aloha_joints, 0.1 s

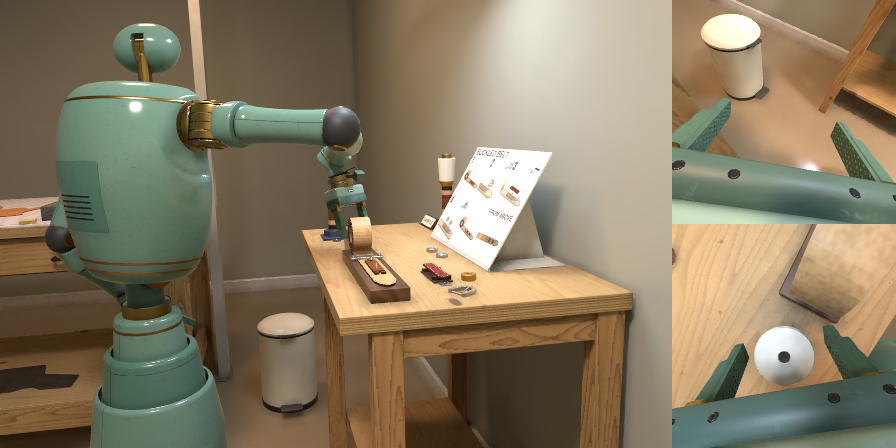R joints 86 79 -97 122 -149 111 107, 359 -434 925, -4 -31 -95, -99 12 1, 82. L joints -22 4 1 75 134 -21 -137, 295 226 599, 81 -22 -54, -33 -94 -12, 110. Torso joints 338. Base. Camera -841 -1236 1201, 80 58 -17, 58 -81 -4
[-0.384, 0.067, 0.010, 1.310, 2.338, -0.359, -2.397, 1.00, 1.499, 1.376, -1.693, 2.124, -2.592, 1.935, 1.859, 0.75, 0.338, 0.000, 0.000, 0.000]

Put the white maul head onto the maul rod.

[-0.384, 0.066, 0.010, 1.309, 2.338, -0.359, -2.397, 1.00, 1.488, 1.371, -1.695, 2.117, -2.593, 1.920, 1.868, 0.41, 0.338, 0.000, 0.000, 0.000]
